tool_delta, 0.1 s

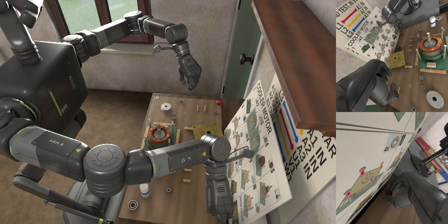R 144 707 267, 0 100 -1, 12 -1 -99, 13, tips 15 33 124, 24 61 125, 6 61 125, -10 40 60, -21 39 54. L 63 579 734, 0 100 0, -53 0 85, 11, tips 17 -28 106, 17 -65 108, 6 -43 74, -10 -40 66, -21 -39 59. Base. Camera 744, -2 70 71, 100 3 0

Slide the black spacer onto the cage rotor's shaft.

R500499489500500500487t500509498i500497499m500494498r500501498l500500498 L500500500500500500501t500500500i500500500m500500499r500500500l500500500 B500500500
